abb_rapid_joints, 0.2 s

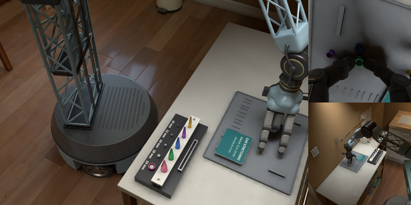R joints 31 73 -3 70 6 37 64, 737 -429 30, 0 1 -100, -18 -98 -1, 14, tips 0 -20 175, 30 113 166, 0 17 177, -30 115 165. Torso joints 665. Base. Camera 406 -1126 881, -7 66 -75, 100 10 0
MoveAbsJ [30.7,73.1,-3.2,70.0,5.7,37.2,64.4], vmax, fine, tool0;
g_MoveTo 13.5;
Set_thumb [0.0,-20.3,175.2];
Set_index [30.3,112.9,166.2];
Set_middle [0.0,16.5,176.7];
Set_ring [-30.3,114.9,165.3];
Set_torso [665.1];
Set_base [0.0,0.0,0.0];

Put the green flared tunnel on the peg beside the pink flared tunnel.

MoveAbsJ [30.7,72.3,-3.2,70.7,5.8,37.4,64.4], vmax, fine, tool0;
g_MoveTo 0.0;
Set_thumb [0.0,-17.5,174.3];
Set_index [30.3,105.9,171.1];
Set_middle [0.0,13.5,175.8];
Set_ring [-30.3,111.6,167.8];
Set_base [0.2,0.0,0.0];
